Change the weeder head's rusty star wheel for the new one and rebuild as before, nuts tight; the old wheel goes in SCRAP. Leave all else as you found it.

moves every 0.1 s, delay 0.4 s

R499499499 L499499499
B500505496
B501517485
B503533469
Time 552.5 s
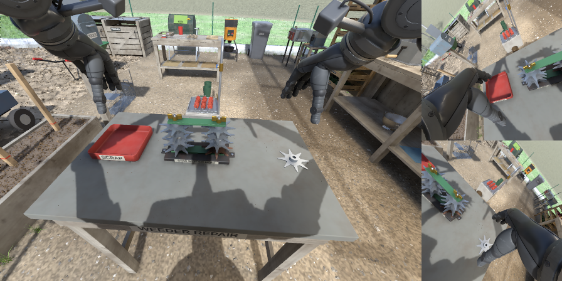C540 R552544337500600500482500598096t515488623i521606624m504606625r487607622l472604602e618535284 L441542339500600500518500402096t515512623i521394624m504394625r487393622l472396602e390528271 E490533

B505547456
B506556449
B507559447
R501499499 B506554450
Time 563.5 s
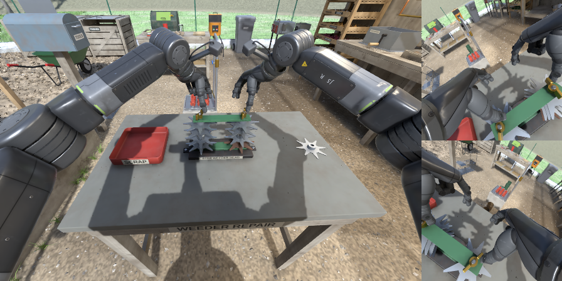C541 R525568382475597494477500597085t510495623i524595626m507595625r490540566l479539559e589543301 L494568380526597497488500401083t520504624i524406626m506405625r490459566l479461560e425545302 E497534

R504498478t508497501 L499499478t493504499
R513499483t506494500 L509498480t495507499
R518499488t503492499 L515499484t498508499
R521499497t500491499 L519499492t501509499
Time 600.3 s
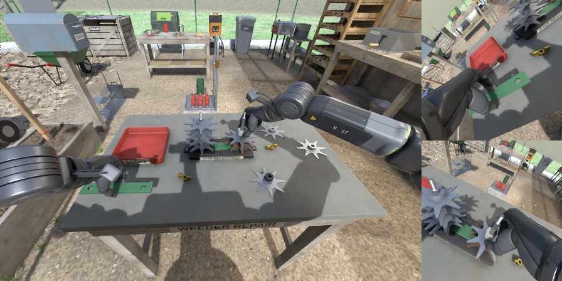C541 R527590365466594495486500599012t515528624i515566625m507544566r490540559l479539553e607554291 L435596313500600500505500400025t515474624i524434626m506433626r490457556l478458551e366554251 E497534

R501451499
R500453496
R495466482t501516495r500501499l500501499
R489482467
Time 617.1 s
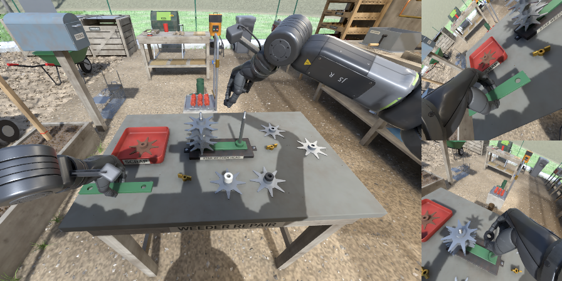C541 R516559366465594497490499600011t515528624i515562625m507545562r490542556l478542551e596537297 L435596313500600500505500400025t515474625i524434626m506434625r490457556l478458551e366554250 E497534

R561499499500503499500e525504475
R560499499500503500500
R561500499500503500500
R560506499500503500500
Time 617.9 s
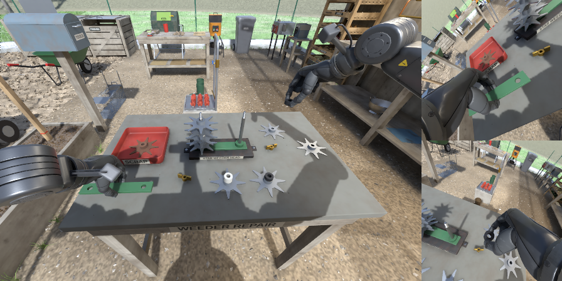C541 R564559367465594500499500600011t515528624i515562625m507545562r490542556l478542551e619542278 L435596313500600500505500400025t515474625i524434626m506434625r490457556l478458551e366554251 E497534

R532547499
R524553500
R519556500e505514491
R514551499e504511492 Lt501480494
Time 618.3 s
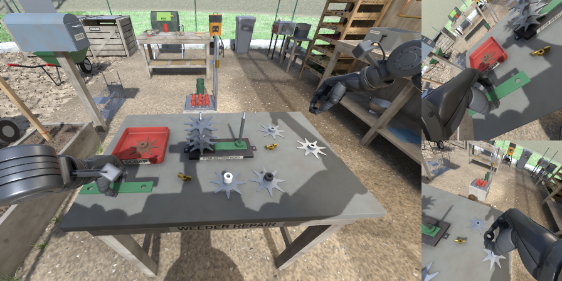C541 R584566367465594501502500600011t515528624i515562625m507545562r490542556l478542551e625547271 L435596313500600500505500400025t515474625i524434626m506434625r490457556l478458551e366554251 E497534

R511541499e502510495
R507526499e501507497
R503511499
hold
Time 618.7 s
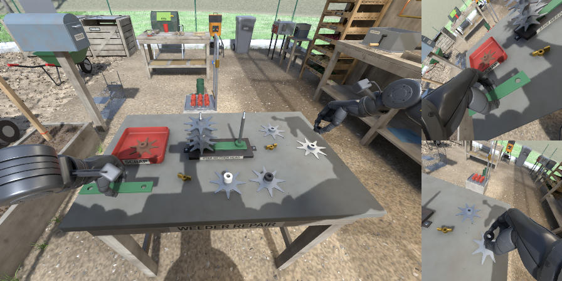C541 R597588367466594501504500600011t515528624i515562625m507545562r490542556l478542551e627553266 L435596313500600500505500400025t515474625i524434626m506434625r490457556l478458551e366554251 E497534

hold
hold
hold
hold
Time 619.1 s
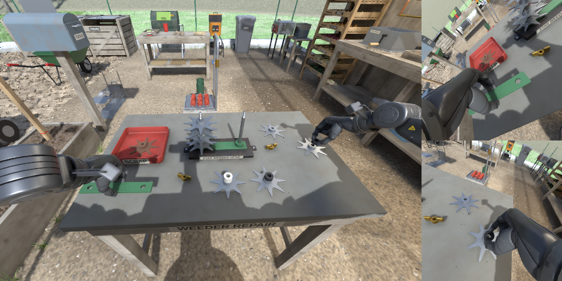C541 R600601367466594501504500600011t515528624i515562625m507545562r490542556l478542551e628556265 L435596313500600500505500400025t514474625i524434626m506434626r490457556l478458551e366554251 E497534

R497498500
hold
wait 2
R501503499 Lt503480494
R502507500t501515496i503484495
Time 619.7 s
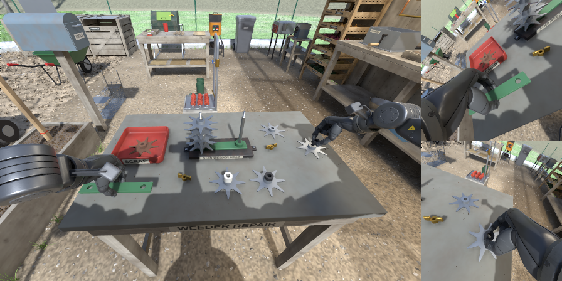C541 R600600367466594501504500600011t515528624i515562625m507545562r490542556l478542551e628556265 L435596313500600500505500400025t514474625i524434626m506434626r490457556l478458551e366554251 E497534

R502509501
R500507501
R500504499i502484494
Rt501512497i501488496
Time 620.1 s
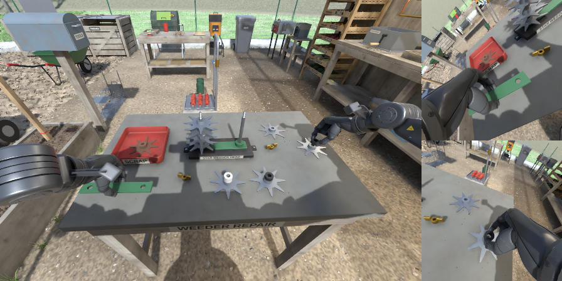C541 R600601367466594501504500600011t515528624i515562625m507545562r490542556l478542551e628556265 L435596313500600500505500400025t514474625i524434626m506434626r490457556l478458551e366554251 E497534

Rt500504499i500496499
Rt500499500i500501500
Rt500499500i500501500
Rt500498500i500502500
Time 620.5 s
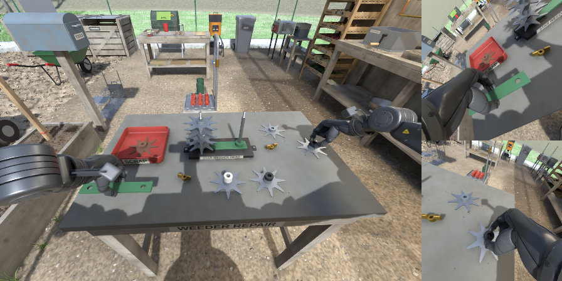C541 R600604368466594501504500600011t515528624i516562625m507545562r490542556l478542551e628557265 L435596313500600500505500400025t515474625i524434626m506434625r490457556l478458551e366554251 E497534

Rt500498500i500502500
Rt500494500i500507500m500499502r500499501l500499501
Rt500492500i500510500m500499506r500497503l500499504
Rt500494500r500498506l500499503
Ri499505500m499500506l501498504
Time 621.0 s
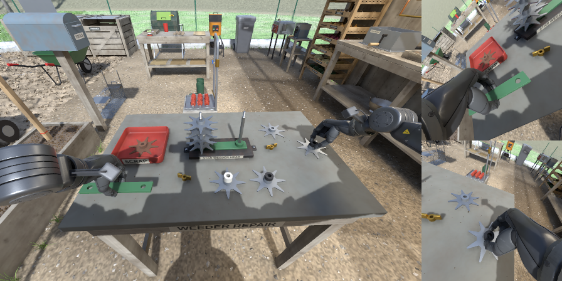C541 R600604368466594501504500600014t515526624i516564625m507545562r490542556l478542551e628557265 L435596313500600500505500400025t515474625i524434626m506434625r490457556l478458551e366554251 E497534

Rm499500506l501498503
Rm500500505r500500502l501499503
Rr500500502
R499501499m500500502r500500502l500500502
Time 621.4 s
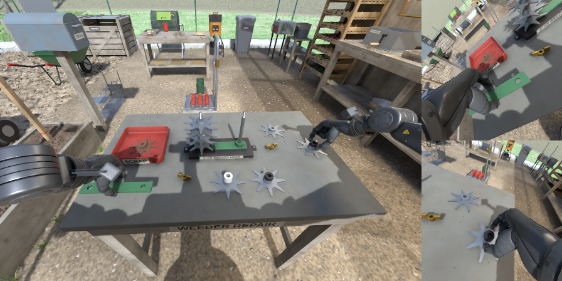C541 R600604368466594501504500600025t515518624i516574625m507544567r490540559l478540554e628557265 L435596313500600500505500400025t515474625i524434626m506434625r490457556l478458551e366554251 E497534

R499503498t500503500i500497500r500500503
R500505498t500505500i500495500
R500504498
R500502498t500504500i500495500
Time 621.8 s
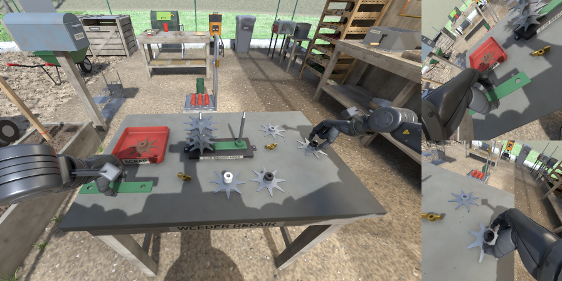C541 R600604368466594501504500600027t515517624i515576625m506544573r490540563l479539558e628557265 L435596313500600500505500400025t515474625i524434626m506434625r490457556l478458551e366554251 E497534

Rt500503500i500495500
Rt500503500i500495500
Rt500503500i500495500
Rt500504500i500501500
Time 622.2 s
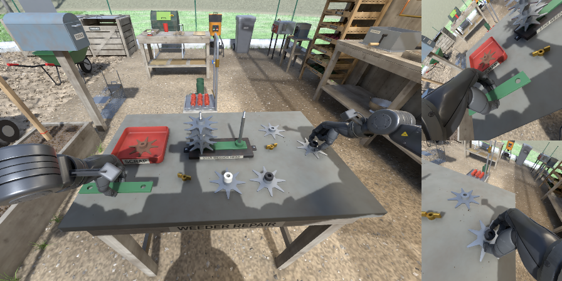C541 R600606367466594501504500600021t515521624i515572625m506544574r490540566l478539559e628558265 L435596313500600500505500400025t515474625i524434626m506434625r490457556l478458551e366554251 E497534

Rt500499500i500498500
Rt500505499i501492498m500500499r500501499
Rt501512497i502485496m500500497r500500497l501501498
Rt501517495i502482494l501501497
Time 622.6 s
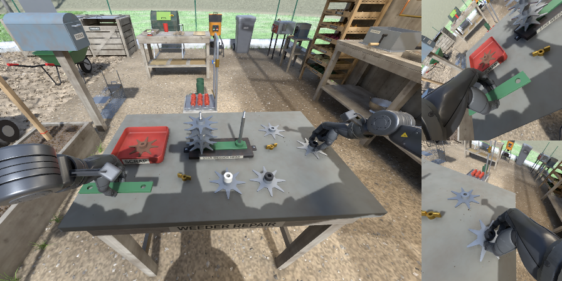C541 R600606367466594501504500600016t515525624i515568626m506544574r490540566l478539559e628558265 L435596313500600500505500400025t515474625i524434626m506434625r490457556l478458551e366554251 E497534

Ri502484495m500500497r500500497
Rt501517495i502484495m500500497r500500497l501501498 Lt504480494
R500491499m500500497r500500497l501501498
R500479499t501514497i502486496m500500497r500500497l500500498
R497462499t501508498i501491498m500500497r500500497l500500498
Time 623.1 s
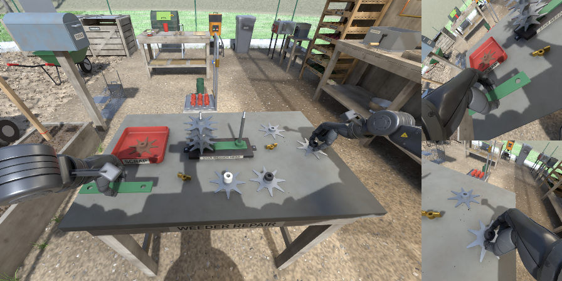C541 R600607367466594501504500600014t515526624i515565625m506544572r490540564l479539557e628558265 L435596313500600500505500400025t515474625i524434626m506434625r490457556l478458551e366554251 E497534

R493448499t501509498m500500497l500500498
R488440499t502512498i502489497m500500497r500501497l500501498
R484438499t502513497i502486496m500500497l500501498
R481441498t502515496i503485495m500501498
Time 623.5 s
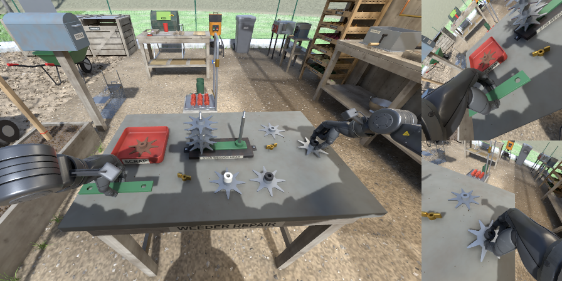C541 R600604367466594501504500600014t515526624i515565625m506544568r490540561l479540555e628557264 L435596313500600500505500400025t516474625i524434626m506434625r490457556l478458551e366554251 E497534

R479441498t502516496i503483495m500501498r500501499l500501499e493480510
R472447498
R461455498500499501500r500502499
R450469498
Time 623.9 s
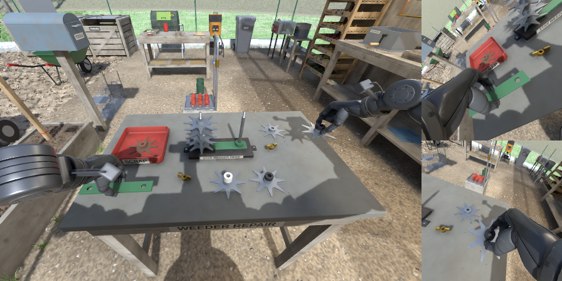C541 R596583367466594501504500600014t515526624i515566625m506544564r490541557l478541552e627552266 L435596313500600500505500400025t516474625i524434626m506434625r490457556l478458551e366554251 E497534

R443481498500499500500 Lt501480494m500507498
R440492497500498500500
R439497497
R439498497500498500500e482491520
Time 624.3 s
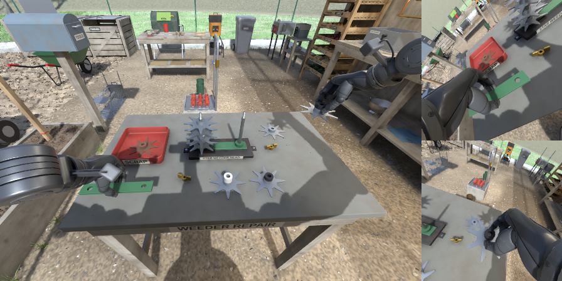C541 R588564367466594501504500600014t515526624i516565625m506545563r490542556l478542551e624545271 L435596313500600500505500400025t516474625i524434626m506434625r490457556l478458551e366554251 E497534

R439498497
R439497497501498500500
R439498497
R447502498
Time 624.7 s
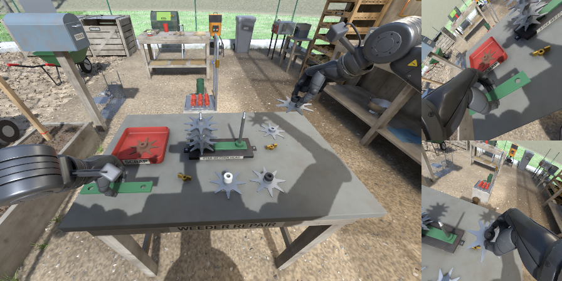C541 R563558366465594500502500600014t515526624i516565625m506545563r490543556l478542551e618542279 L435596313500600500505500400025t515474625i524434626m506433626r490457556l478458551e366554251 E497534

R461507498500499501500
R479509498
R493505498
hold
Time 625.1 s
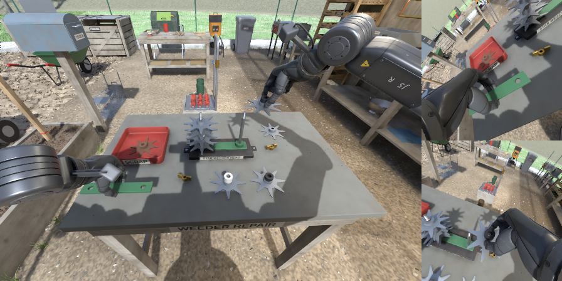C541 R538558365466594500499500600014t515526624i516565625m506545563r490543556l478542551e609539288 L435596313500600500505500400025t515474625i524434626m506433626r490457556l478458551e366554251 E497534

hold
Lt504480494m500508497
hold
hold
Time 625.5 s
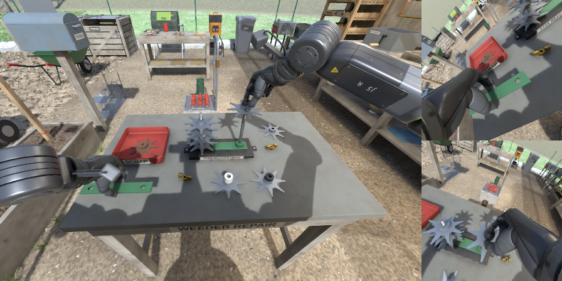C541 R527561365465594500499500600014t515526624i516565625m506545563r490543556l478542551e604539292 L435596313500600500505500400025t515474625i524434626m506433626r490457556l478458551e367554250 E497534

Rt503517495i502484495
R502499499
hold
hold
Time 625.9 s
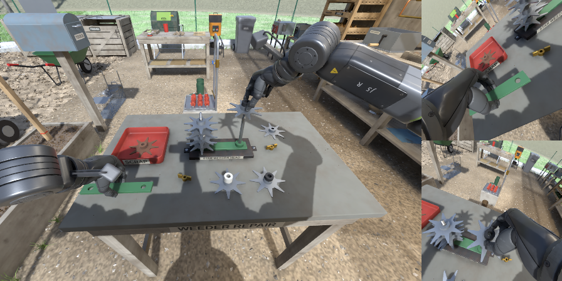C541 R527561365465594500498500600014t515526624i516565625m506545563r490543556l478542551e604539292 L435596313500600500505500400025t515474625i524434626m506434626r490457556l478458551e366554251 E497534

hold
R501503500
R501509500
R501515500
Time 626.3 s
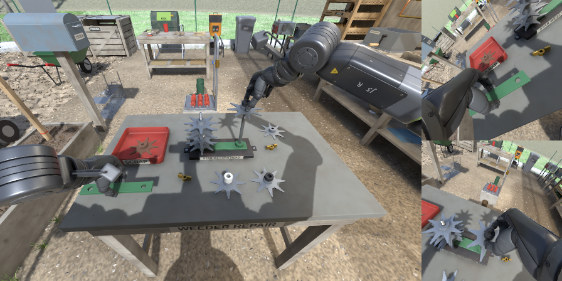C541 R528561365465594500499500600014t516526624i515565625m506545562r490543556l478542551e604539292 L435596313500600500505500400025t516474625i524434626m506434626r490457556l478458551e366554251 E497534

R501516499
R501517499
R501520499
R501527499e503509499
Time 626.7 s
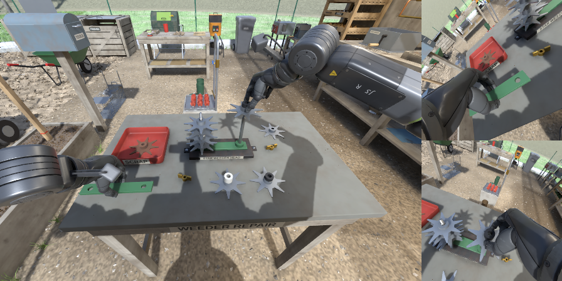C541 R528563365465594500498500600014t516526624i515565625m506545562r490543556l478542551e605540292 L435596313500600500505500400025t516474625i524434626m506434626r490457556l478458551e366554251 E497534

R501535499
R501539499
R500539499
R500536499
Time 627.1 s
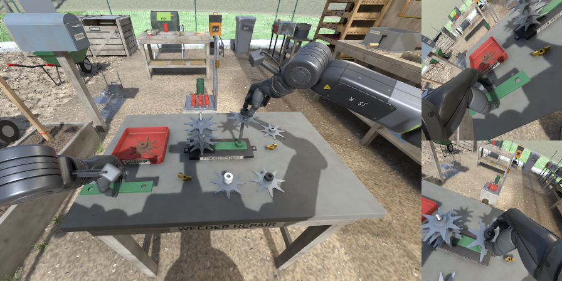C541 R528570365465594500498500600014t516526624i515565625m506545562r490543556l478542551e606543292 L435596313500600500505500400025t516474625i524434626m506434626r490457556l478458551e366554251 E497534

R500533499t501516496
R501525498 Lt501480494
R501516498t501512497i502488497
R500505499t501504499i501496499
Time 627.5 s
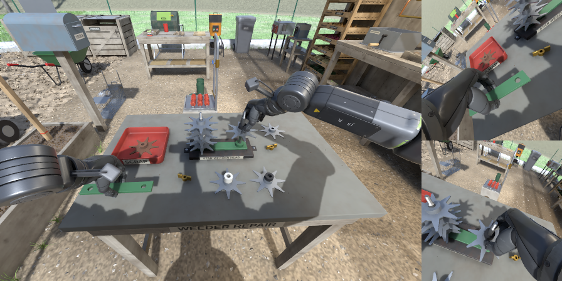C541 R528586365465594499498500600014t516526624i515565625m506545562r490543556l478542551e607549291 L435596313500600500505500400025t516474625i524434626m506434626r490457556l478458551e366554251 E497534

Rt501500500i500501500
Rt501499500i500501500
Rt500498500i500501500
R501498499t500498500i500502500
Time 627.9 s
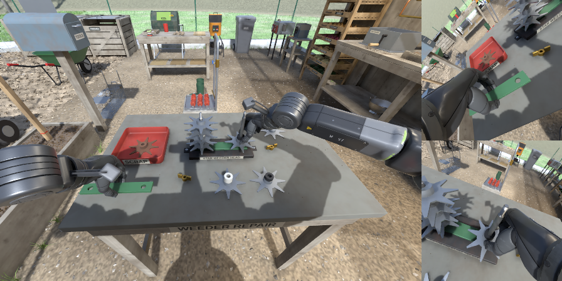C541 R528597365465594500498500600014t516526624i515565625m506545562r490543556l478542551e608554291 L435596313500600500505500400025t515474625i524434626m506433626r490457556l478458551e366554250 E497534

Rt500494500i500506500m500499502r500499501l500499501
Rt500494500i500508500m500499506r500497503l500500503
Ri500506500m500498507r500498506l500499504
Rt499498500m500499507r500499504l501497504
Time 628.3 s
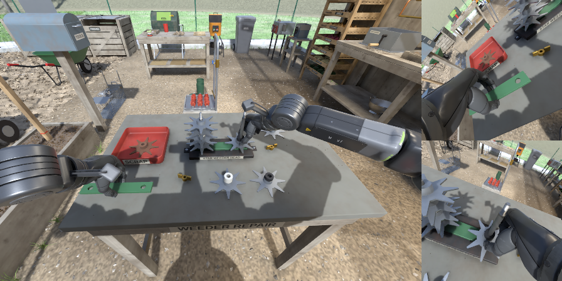C541 R528597365465594500498500600017t516524624i515568626m506545562r490543556l478542551e607554291 L435596313500600500505500400025t515474625i524434626m506433626r490457556l478458551e366554251 E497534

Rm500500506r500500503l501498505
R500493499r500500502 Lt503480494
R500484499r500500502
R500471499r500500502l500500502
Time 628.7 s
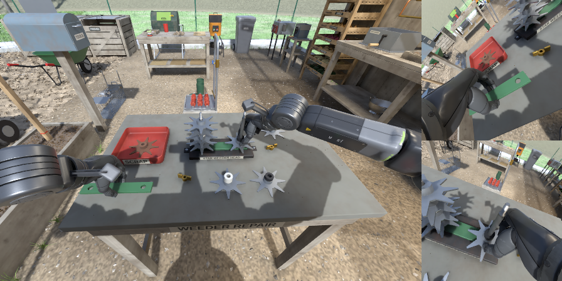C541 R528597365465594500498500600026t516519624i515575626m506543568r490540559l478541554e608554291 L435596313500600500505500400025t515474625i524434626m506433626r490457556l478458551e366554251 E497534

R501462499r500500502
R501455499r500500502
R500453499r500500502e495476502
R500452499e494475502
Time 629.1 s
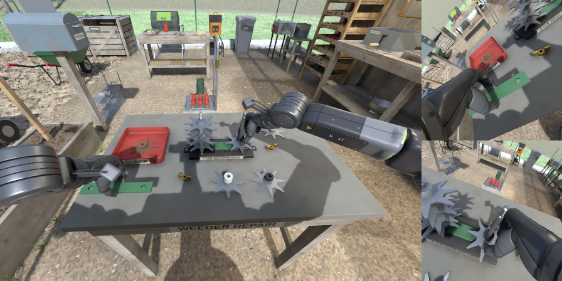C541 R528595365465594500499500600027t515518624i515576626m506543574r490540563l479539558e607553291 L435596313500600500505500400025t515474625i524434626m506434626r490457556l478458551e366554251 E497534

R500452498e494479502
R497459488500499499500e497485500
R492470476500498499500e502488496
R487484463500497500500e506491493
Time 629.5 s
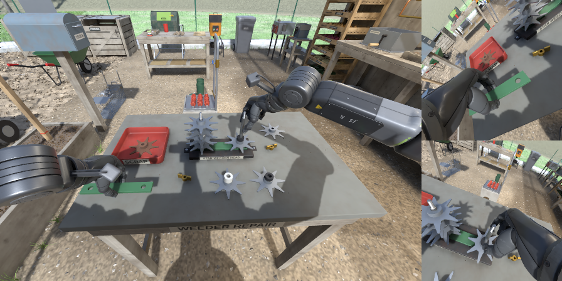C541 R528579366465594500499500600027t515518624i515576626m506543574r490540565l478539560e607546291 L435596313500600500505500400025t515474625i524434626m506434626r490457556l478458551e366554251 E497534

R485498455500496500500e511496490
R484508451500495500500
R484513451500495500500
R484519453499496500500
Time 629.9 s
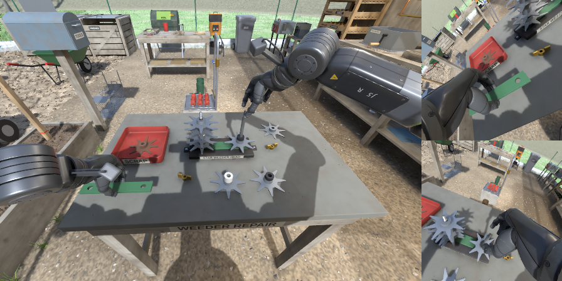C541 R526563361466594499497500600027t515518624i515576626m506543574r490540566l478539560e606539291 L435596313500600500505500400025t515474625i524434626m506434626r490457556l478458551e367554250 E497534

R486526457499496500500
R488534465
R491541473500497500500
R494547482
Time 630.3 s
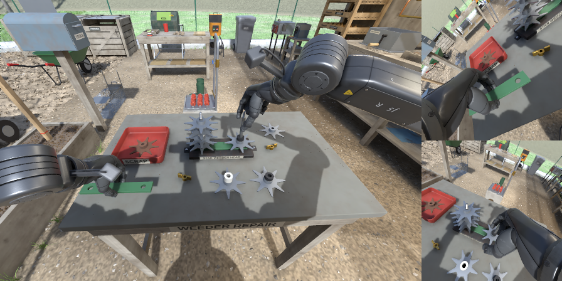C541 R520565343466594498492499600027t515518624i515576626m506543574r490540566l478539560e609538288 L435596313500600500505500400025t515474625i524434626m506434626r490457556l478458551e366554251 E497534

R498549490
R499544495e502520500
R500534498e501514500
R500520498
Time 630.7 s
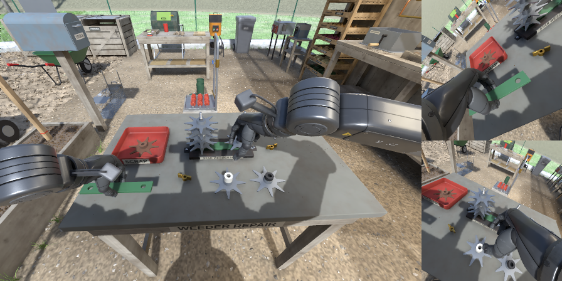C541 R515578329466594496488500599027t515518624i515576626m506543574r490540566l478539560e611543287 L435596313500600500505500400025t515474625i524434626m506434626r490457556l478458551e367554251 E497534

R501508499
hold
hold
hold
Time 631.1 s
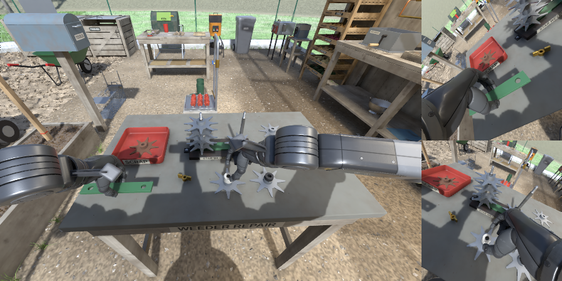C541 R514596327466594496487500599027t515518624i515576626m506543574r490540566l478539560e612551287 L435596313500600500505500400025t515474625i524434626m506434626r490457556l478458551e366554251 E497534

R500508500
R500516500t500503500i500496499
R500522499t500505500i500494499
R500520499i500495500
R500513499t500504500i500496500 Lt504480494
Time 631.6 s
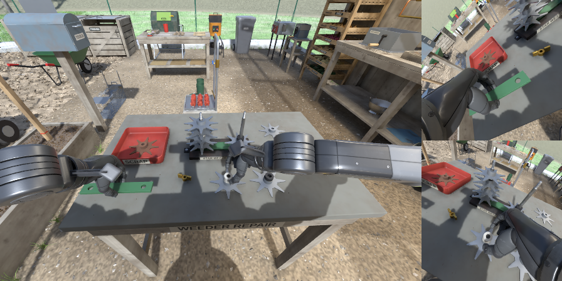C541 R514598327466594496487500599027t515518624i515576626m506543574r490540566l478539560e612552287 L435596313500600500505500400025t515474625i524434626m506434626r490457556l478458551e366554251 E497534

R501505499t500504500i500496500
Rt500504500i500496500
Rt500504500i500496500
Rt500504500i500501500
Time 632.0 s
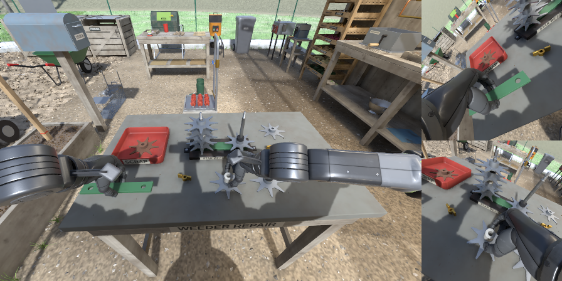C541 R514605327466594496487500599021t515522624i515571625m507543574r490540566l478539560e611557288 L435596313500600500505500400025t515474625i524434626m506434626r490457556l478458551e366554251 E497534

Rt499500500i500499500
Rt500506498i500493498r500500499l500500499
Rt501512497i502486497m500500497r500500497l501500497
Rt502517495i503483495
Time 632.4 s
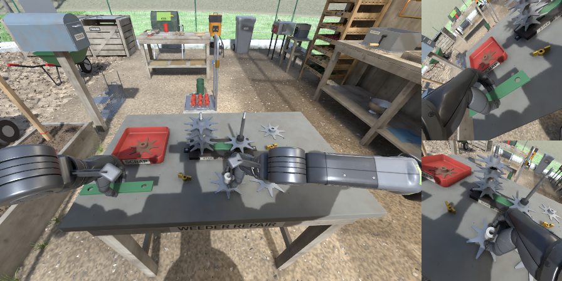C541 R514607327466594496487500599015t515526624i515568625m507543574r490540566l478539560e611557288 L435596313500600500505500400025t516474625i524434626m506434626r490457556l478458551e367554251 E497534

Rm500500497r500500497l501501497
Rm500500497r500500497l501500497
R500492499i501484495m500500497l500500498
R500479499m500500497r500500497l500500498
R500463500m500500497l500500498 Lt501480494i499512497m499508497
R501449499m500500497r499500497l500501498
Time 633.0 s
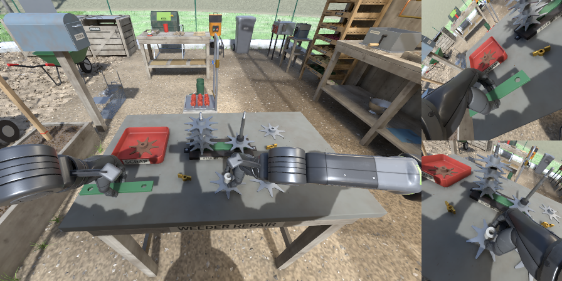C541 R514607327466594496487500599012t515528624i516566625m507543571r491540563l479539557e611557288 L435596313500600500505500400025t516474625i524434626m506434626r490457556l478458551e366554251 E497534

R501440499
R501436499m500501497r500501498l500501498e498467499
R501438501e497469499
R502438505500499500500e497470498
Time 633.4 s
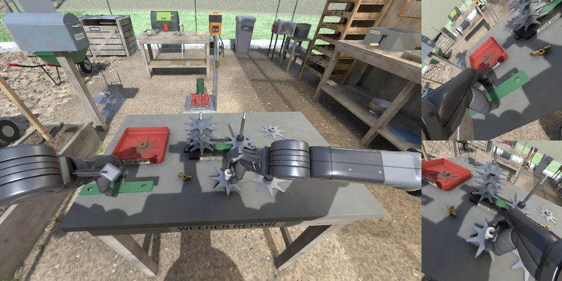C541 R514600327466594496487500599012t515528624i515565625m507544567r491540559l479540554e611554288 L435596313500600500505500400025t516474625i524434626m506434626r490457556l478458551e366554251 E497534

R506446516m500501499r499501499l500501499e496477499
R512457531500498500500
R517473544500497500500
R520486553500497501500r500502500
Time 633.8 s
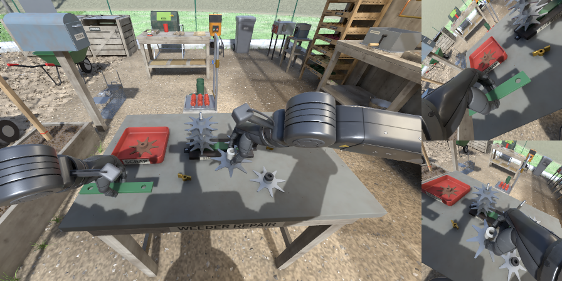C541 R514576327466594496487500599012t515528624i515565625m507544563r490541557l479541552e611542287 L435596313500600500505500400025t515474625i525434626m506434626r490457556l478458551e366554251 E497534

R521496556500497501500
R521499556
R518502548501498500500
R514508535
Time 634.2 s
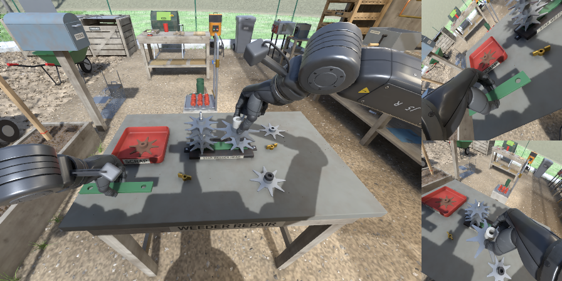C541 R517560335467594495485500599013t515528624i515565625m507545562r490541556l478542551e609536288 L435596313500600500505500400025t515474625i525434626m506434626r490457556l478458551e367554251 E497534

R509510520501499500500
R504505508
hold
hold
